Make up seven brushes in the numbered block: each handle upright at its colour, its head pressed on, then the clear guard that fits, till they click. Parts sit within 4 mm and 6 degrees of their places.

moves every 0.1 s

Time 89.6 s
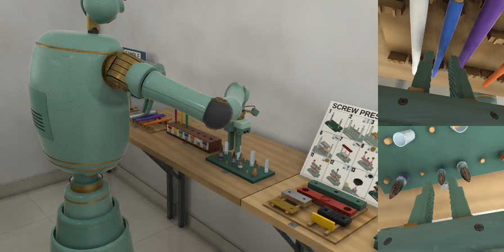C519 R541648591501600501563500422022e518589522 L442655731471593477562500422022e394575723

R500531499 L500520500
R500524500 L499515500
R499513500 L499508499500500500500
R499504499 L499503500
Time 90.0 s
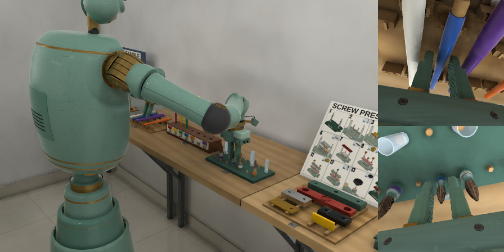C519 R541657591500600501563500422022e517593523 L442661731471593477562500422022e396579722

hold
R500500500
hold
R500499500500500500479 L500500500500500500478
hold
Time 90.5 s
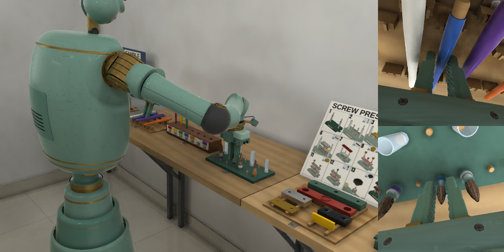C519 R541657591501600501563500422010e517594523 L442661731471593477562500422012e396579722

hold
hold
L499499500
R500496499 L499495500
R500491500 L500491499
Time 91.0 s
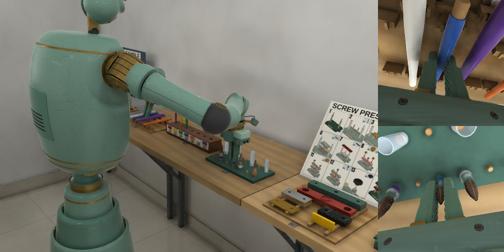C519 R542656591501600501563500422010e517593523 L442660731471593477562500422012e395579722

R499485500 L500485499501500499500
R499481502 L501480498503500497500
R497476506 L504477494507500491500
R495472513 L507476490512500485500
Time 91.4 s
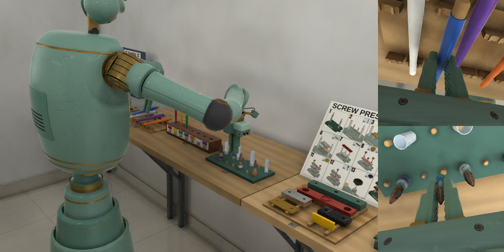C519 R541648593501600501562500422010e518590523 L443652729479597484562501421012e390574724

R493467521 L511475486516500480500
R491463528 L513475483519500476500e460485504
R489464535 L514475482521500474500
R487468540 L515475480521500473500
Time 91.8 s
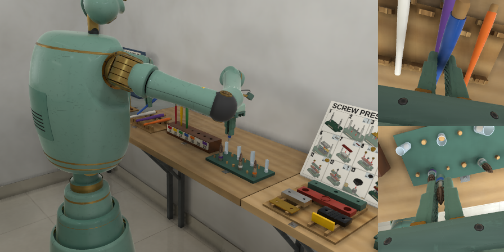C519 R537633605501600501563500422010e522587532 L448642722513598513562502422012e374568726

R486472543 L518478478520501473500
R486474544 L521482475520501473500
R486476543 L524486471521501473500
R487478540 L526488468522500473500
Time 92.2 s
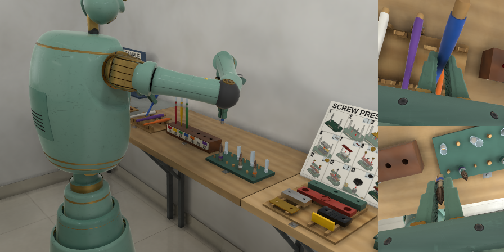C519 R531623624500600500563500422010e526581550 L457635711548579539562500422012e369571726

R490483530 L527490466521500473500
R494489519 L528490464521501474500
R497495509 L530491460518501477500
L532492456514500482500
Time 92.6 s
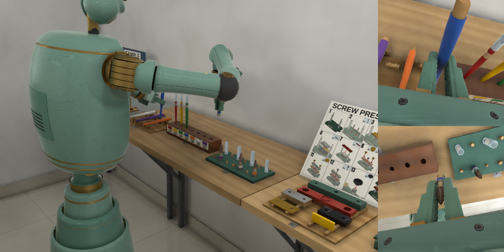C519 R529619631500600500562500422010e527578559 L469631696570546555562499421012e385586723

L537496452509500489500
L541500448505500495500e558538463
L543503445e557531457
L542503445e552525454
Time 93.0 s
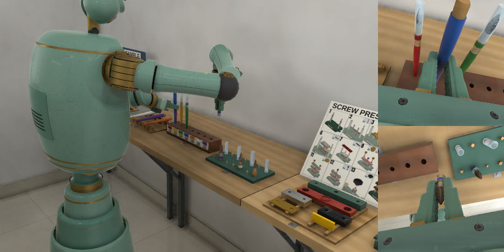C519 R529619631500600501563500422010e526578559 L486631674573537558562500422012e408603708

L540503453e545517457
L537503464e536507465
R499499500 L530504483e525495480
L523504499
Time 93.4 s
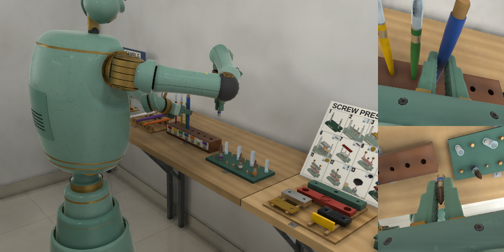C519 R529619631500600501563500422010e526578559 L500632662573536558562500422012e423607694

L515503507
L510502507
hold
L501500501
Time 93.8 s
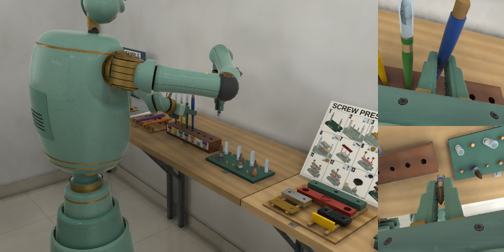C519 R529619631500600501563500422010e526578559 L504633665573537557562500421012e426603694

hold
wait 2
L499502501
L499503501
L500505500
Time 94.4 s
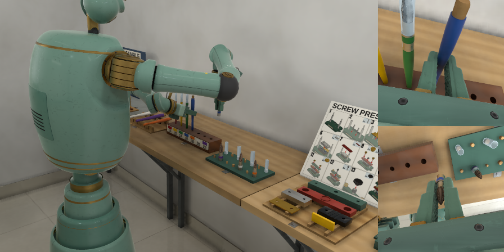C519 R529619631500600501563500422010e526578559 L504634665573537557562500421012e425603694

L500505500
L500505500
L499505500
L499506499
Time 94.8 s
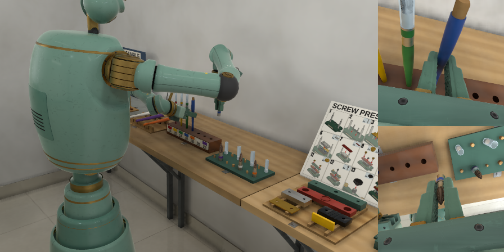C519 R529619631500600501563500422010e526578559 L504636665573537557562500421012e425604694

L499506499
L500506499
L500505500
L499505500
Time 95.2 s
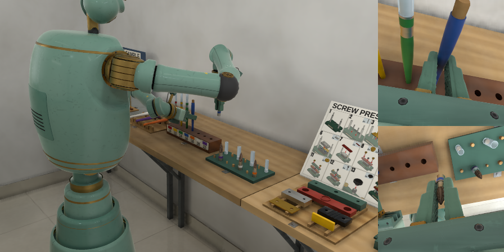C519 R529619631500600501563500422010e526578559 L504639665573537557562500421012e425605693

L499505500
L499506500
L500506500
L500505500
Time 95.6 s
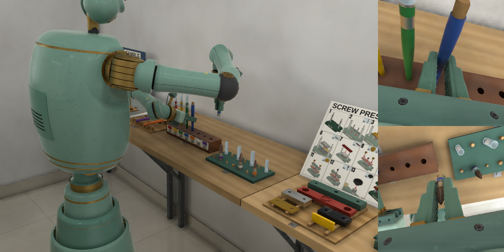C519 R529619631500600501563500422010e526578559 L504641665573537557562500421012e425605693

L499505500
L499505500
L500505500
L500505499
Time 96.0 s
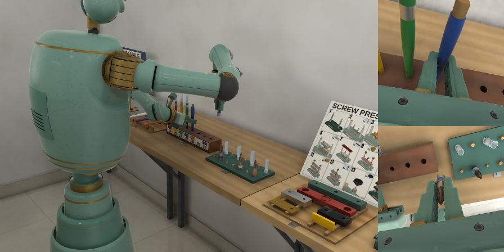C519 R529619631500600501563500422010e526578559 L504643665573537557562500421012e425606692

L499505499
hold
hold
L500500500500500500511
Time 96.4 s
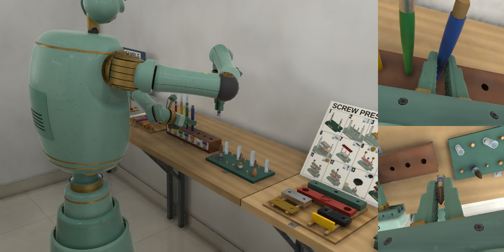C519 R529619631500600501563500422010e526578559 L504645665573537557562500421012e425607692

hold
hold
hold
hold
R495498505 L497499498
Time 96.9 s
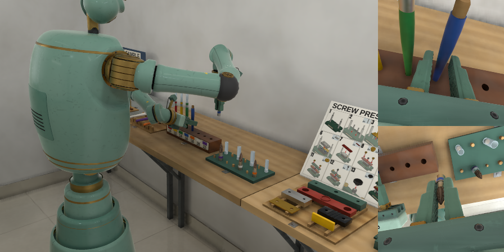C519 R529619631500600501563500422010e526578559 L504645665573537557562500421023e425607692

R490497512 L494498496
R481496523 L489497492
R472494534 L484496489e496508498
R466493541 L480495493
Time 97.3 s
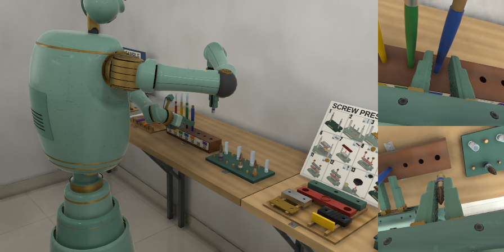C519 R522617640500600500563500422010e525576569 L500644662573537557562500421023e423609691

R464493543 L477496502
R464495543 L473496517
R465496541e481499543 L470497532
R472499533 L468497542
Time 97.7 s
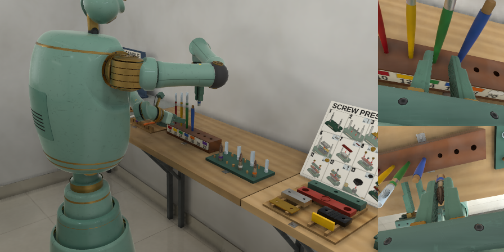C519 R507615658500600500563500422010e519574587 L489642668573537557561500421023e415609699

R481501523 L467497546e465478538
R491501511 L467497544e464475535
L469497542e463474531
L476498534e469478522
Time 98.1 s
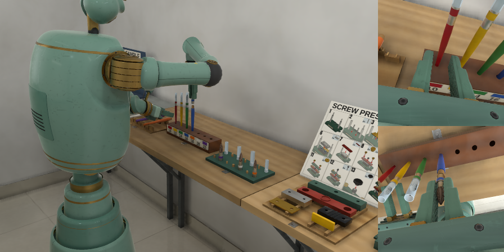C519 R502615664500600501563500422010e515574594 L476641686573537557561500421023e399599714

L483499523e479485514
L491499512
hold
hold
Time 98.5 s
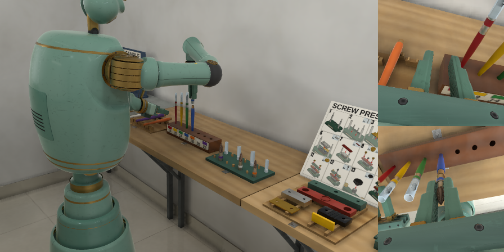C519 R502615664500600501563500422010e516574594 L471641693573537557561500421023e394595718

hold
hold
R500501500
R500503500
R500505500
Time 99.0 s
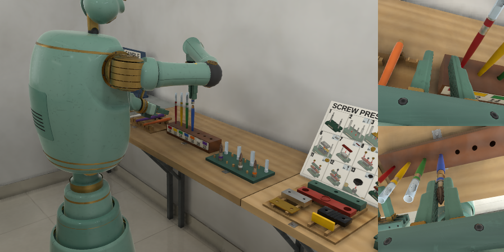C519 R502616664500600501563500422010e515575594 L471641693573537557562500421023e394595718

R499505499 L500499500
R499505499
R500504500
R500502500
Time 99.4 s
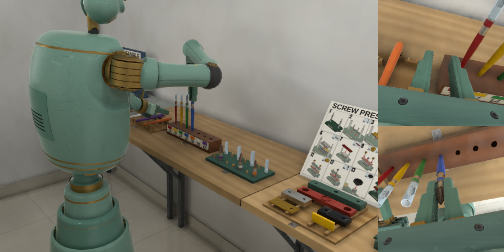C519 R502618664500600501563500422010e515576593 L471641693573537557562500421023e394595718

hold
hold
R500502499
R500505499
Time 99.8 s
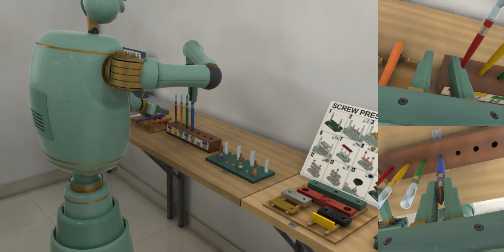C519 R502619664500600501563500422010e515576593 L471641693573537557562500421023e394595718

R500508500
R499508500
R499508499
R500510499
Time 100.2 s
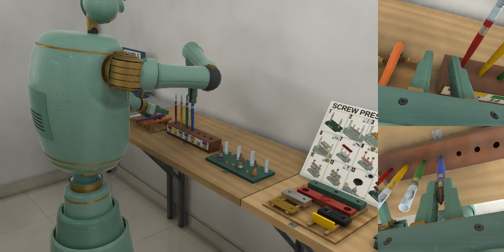C519 R502621664501600501563501422010e515578593 L471641693573537557562500421023e394595718

hold
hold
R500504500
R500499499
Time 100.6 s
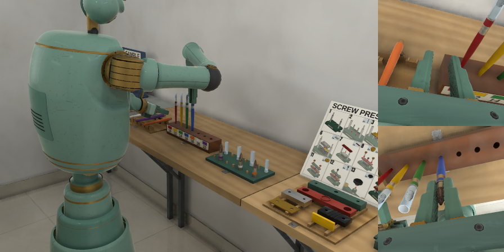C519 R502621664500600501563500422010e515578593 L471641693573537557562500421023e394595718

hold
R500499499
hold
hold
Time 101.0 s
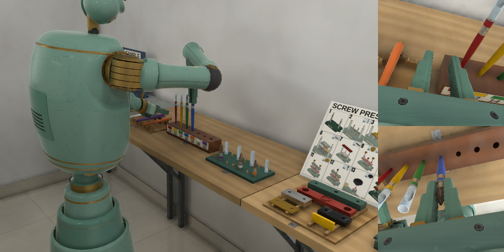C519 R502621664500600501563501422010e515578593 L471641693573537557562500421023e394595718

R499499500500500500511
hold
hold
hold
R500498500
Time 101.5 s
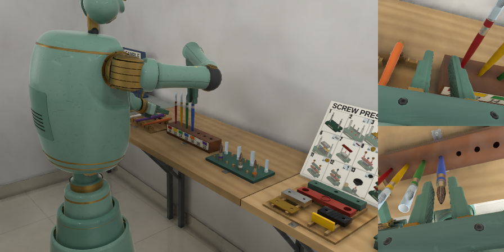C519 R502621664500600501563501422021e515578593 L471641693573537557562500421023e394595718

R500493500
R500486499
R500475499
R500468500
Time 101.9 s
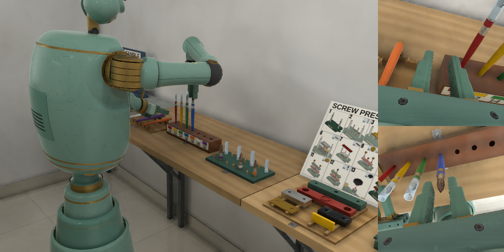C519 R502613664500600501563501422021e516574593 L471641693573537557562500421023e394595718

R500471500
R501479498
R506489491
R514497482
